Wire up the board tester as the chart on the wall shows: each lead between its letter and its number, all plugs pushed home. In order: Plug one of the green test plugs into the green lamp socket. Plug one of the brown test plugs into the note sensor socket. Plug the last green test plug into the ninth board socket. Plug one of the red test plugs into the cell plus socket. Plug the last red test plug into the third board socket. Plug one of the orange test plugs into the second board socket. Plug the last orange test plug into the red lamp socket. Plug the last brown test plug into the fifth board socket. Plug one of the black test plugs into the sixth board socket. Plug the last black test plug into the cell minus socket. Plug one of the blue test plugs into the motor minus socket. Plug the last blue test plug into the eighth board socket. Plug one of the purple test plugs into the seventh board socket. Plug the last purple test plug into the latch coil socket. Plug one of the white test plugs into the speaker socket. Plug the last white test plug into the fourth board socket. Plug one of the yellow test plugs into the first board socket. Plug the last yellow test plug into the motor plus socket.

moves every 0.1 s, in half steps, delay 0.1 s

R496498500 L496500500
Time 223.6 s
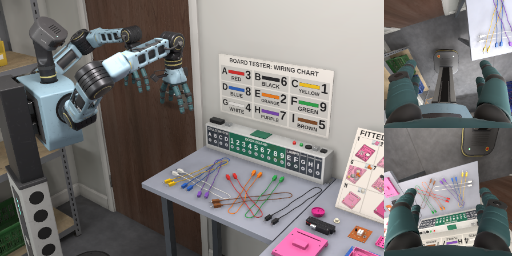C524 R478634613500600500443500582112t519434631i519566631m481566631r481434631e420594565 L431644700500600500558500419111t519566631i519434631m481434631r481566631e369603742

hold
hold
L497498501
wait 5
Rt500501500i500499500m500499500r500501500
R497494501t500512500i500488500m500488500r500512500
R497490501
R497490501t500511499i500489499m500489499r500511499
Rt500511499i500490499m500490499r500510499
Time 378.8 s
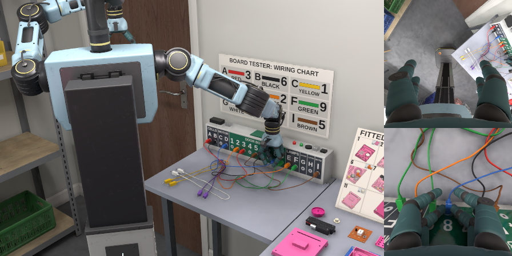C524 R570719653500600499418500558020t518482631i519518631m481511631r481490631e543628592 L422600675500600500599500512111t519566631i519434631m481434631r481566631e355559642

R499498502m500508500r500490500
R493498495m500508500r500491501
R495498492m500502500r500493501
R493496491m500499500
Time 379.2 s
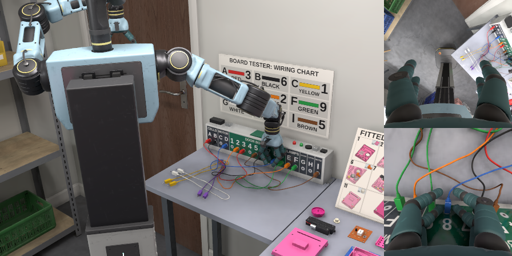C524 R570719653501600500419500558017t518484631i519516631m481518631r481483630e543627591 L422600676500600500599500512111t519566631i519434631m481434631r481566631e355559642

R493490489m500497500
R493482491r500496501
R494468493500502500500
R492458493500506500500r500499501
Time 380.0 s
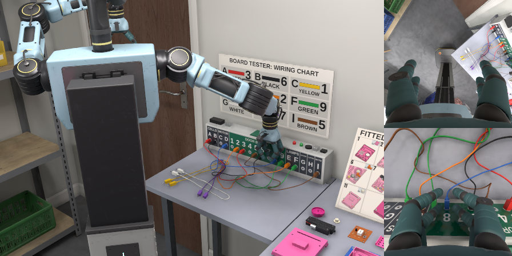C524 R566712651501600500424500565016t518484631i519516631m481517631r481481631e544624585 L422600676500600500599500512111t519566631i519434631m481434631r481566631e355559642

R410498468500586500500
R406498466500592500500
R403498468500594500500
R405498468500594500500
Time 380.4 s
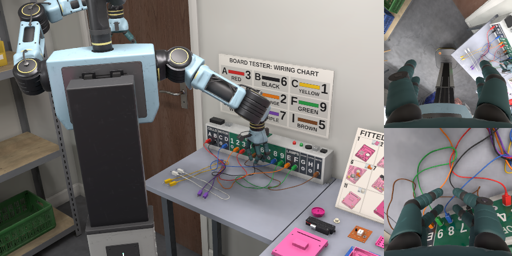C524 R552711646501600500462500592016t518484631i519516631m481516631r481483631e539627576 L422600676500600500599500512111t519566631i519434631m481434631r481566631e355559642

R407500469501594503500e453534454
R410500468501594503500
R412500467501594503500
R413498465500594500500
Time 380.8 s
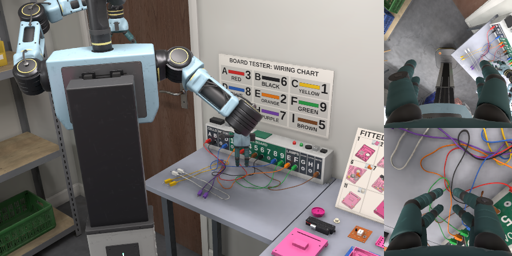C524 R536711641500600500517500599016t518484631i519516631m481516631r481483631e531633568 L422600676500600500599500512111t519566631i519434631m481434631r481566631e355559642

R415498466500594500500
R417498464500594500500
R420500463500594500500
R421500461500594500500
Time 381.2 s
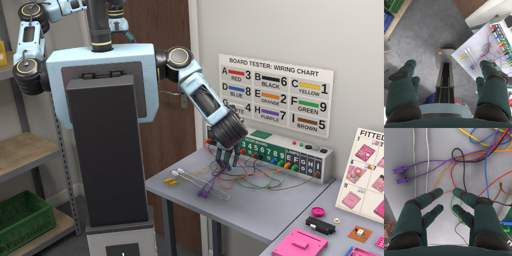C524 R522711635500600500566500575016t518484631i519516631m481516631r481483631e519640560 L422600676500600500599500512111t519566631i519434631m481434631r481566631e355559642

R422500458499594502500
R423500456500594500500
R423500454500592500500
R427500455500590500500e385494465
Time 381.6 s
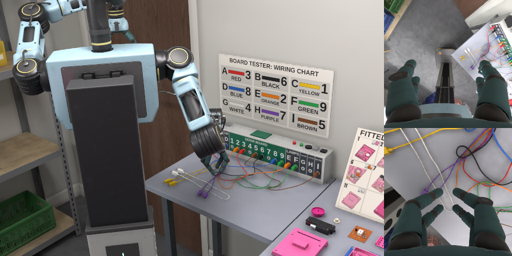C524 R509711628500600500596500528016t518484631i519516631m481516631r481483631e500644553 L422600676500600500599500512111t519566631i519434631m481434631r481566631e355559642

R435502458500580500500
R446506462500568500500
R461508472500548500500
R477508483500528500500
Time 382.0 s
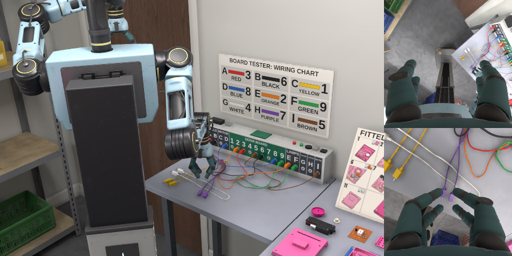C524 R497711621500600500598500479016t518484631i519516631m481516631r481483631e482642547 L422600676500600500599500512111t519566631i519434631m481434631r481566631e355560642

hold
hold
hold
R500506500500502500500
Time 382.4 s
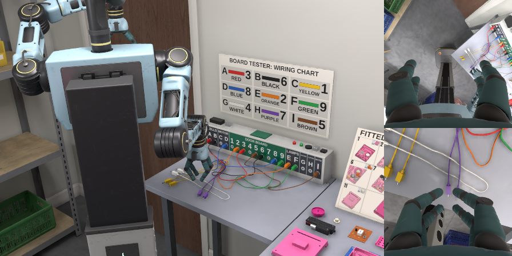C524 R494712619500600500594500467016t518484631i519516631m481516631r481483631e476641547 L422600676500600500599500512111t519566631i519434631m481434631r481566631e355560642

R500516504
R503536510500504500500
R505552515500504500500
R506562513500504500500
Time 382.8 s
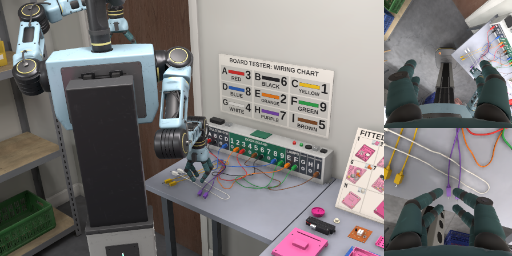C524 R494715620500600500594500466016t518484631i519516631m481516631r481483631e476643548 L422600676500600500599500512111t519566631i519434631m481434631r481566631e355560642

R505562510500504500500
R503554503
R500542500
R499526497e509504505
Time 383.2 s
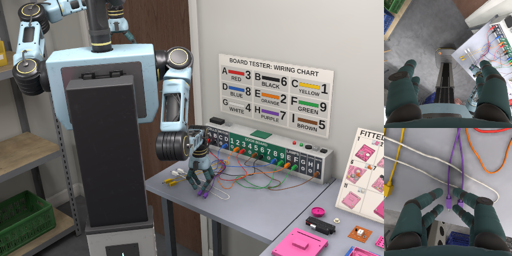C524 R495726622500600499593500463016t518484631i519516631m481516631r481483631e476647552 L422600676500600500599500512111t519566631i519434631m481434631r481566631e355560642

R498512499
hold
hold
hold
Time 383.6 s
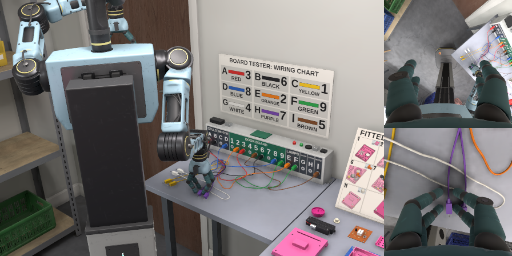C524 R495729622500600500593500463016t518484631i519516631m481516631r481483631e477647553 L422600676500600500599500512111t519566631i519434631m481434631r481566631e355559642

Rt500504500i500496500m500496500r500506499
Rr500506499
Rt500504500m500496500r500505500
Rt500504500i500495500m500496500r500504500
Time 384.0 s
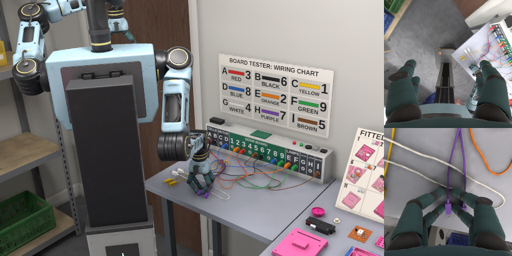C524 R495729622500600500593500463012t518487631i519516631m481514631r481487631e477647553 L422600676500600500599500512111t519566631i519434631m481434631r481566631e355559642

Rt500504500m500501500r500499500
Rt500504500i500499500m500501500
Rt500504501
Rt500504500i500500499
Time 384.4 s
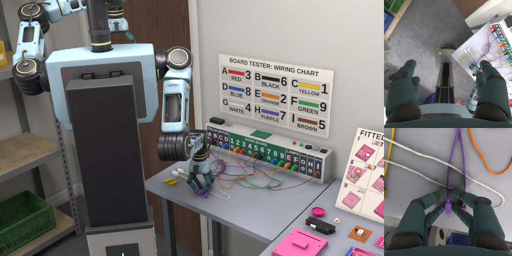C524 R496729622500600500593500463007t518492631i519515632m481514631r481486631e477647553 L422600676500600500599500512111t519566631i519434631m481434631r481566631e355559642

Rt500505500
Rt500506500i500499500
Rt500502500i500499500m500498500r500501500
Rt500507496i500487496m500486495r500513495
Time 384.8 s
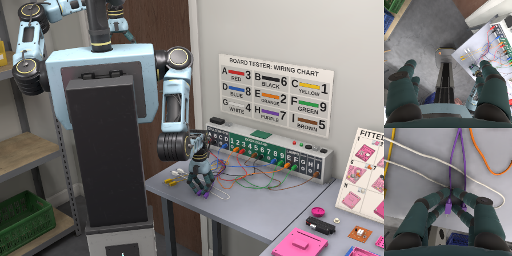C524 R495729622500600500593500463002t518498631i519516631m481514631r481486631e477647553 L422600676500600500599500512111t519566631i519434631m481434631r481566631e355559642

Rt500516490i500472487m500472486r500528486
Rt500523483i500461474m500461473r500538473
Rt500524482i500461471m500460469r500540470
Ri500462472
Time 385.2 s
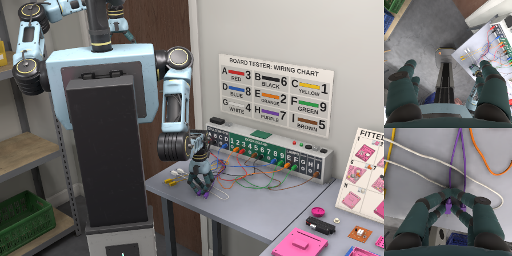C524 R495729623500600500593500463000t518501629i519511630m481511631r481490630e477647553 L422600676500600500599500512111t519566631i519434631m481434631r481566631e355559642

R499500497
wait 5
Rt500494500i500500499
Rt500484502i500507502
Rt500483502
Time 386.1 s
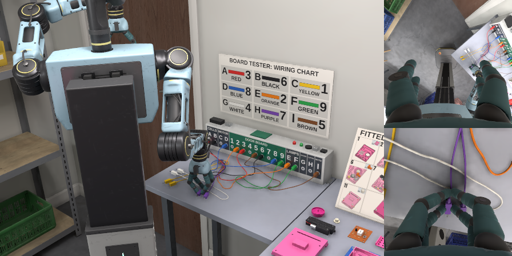C524 R495729623500600500593500463000t518498629i519511629m481511631r481490630e477647553 L422600676500600500599500512111t519566631i519434631m481434631r481566631e355559642

Rt500487502
hold
Ri500505501
hold
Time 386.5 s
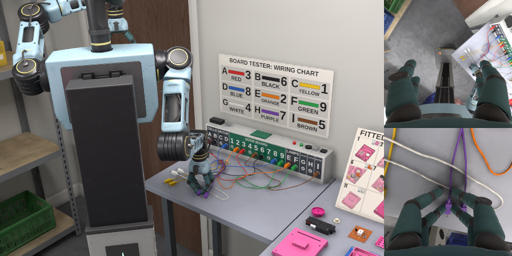C524 R495729623500600500593500463015t518483631i519514630m481511631r481490630e477647553 L422600676500600500599500512111t519566631i519434631m481434631r481566631e355559642

hold
hold
R501494498
R501482498
R501458498
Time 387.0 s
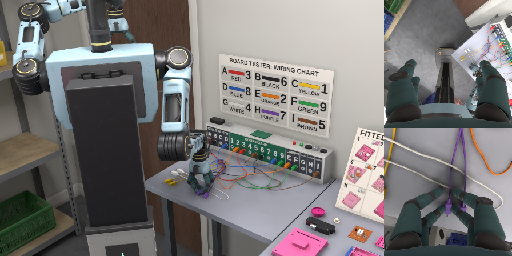C524 R495729622500600500593500463018t518482631i519516630m481511631r481490630e477647553 L422600676500600500599500512111t519566631i519434631m481434631r481566631e355559642

R500434500500498500500
R507414505500488500500
R515410512500476500500
R530426522500456500500
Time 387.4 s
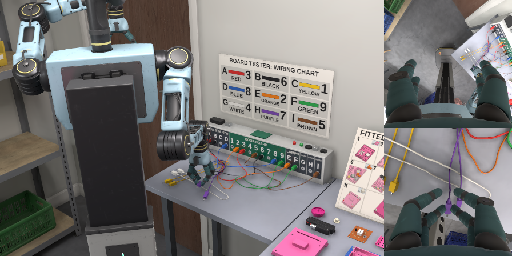C524 R496717623500600500594500467019t518482631i519518631m481511631r481490630e477645551 L422600676500600500599500512111t519566631i519434631m481434631r481566631e355559642

R542452531500438500500
R554476538498422499500e610514527
R559490542499414502500e618508534
R562496539500412500500e617498536
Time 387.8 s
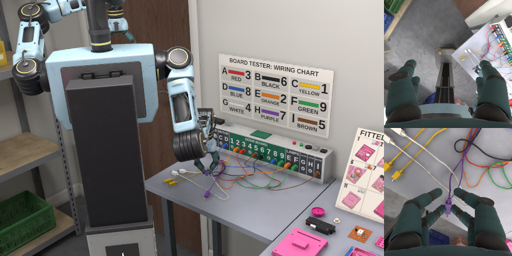C524 R503709629500600500600500503019t518482631i519518631m481511631r481490630e489647552 L422600676500600500599500512111t519566631i519434631m481434631r481566631e355559642

R562498539500410500500
R561498536500410500500
R562498534500410500500
R565498531500412500500
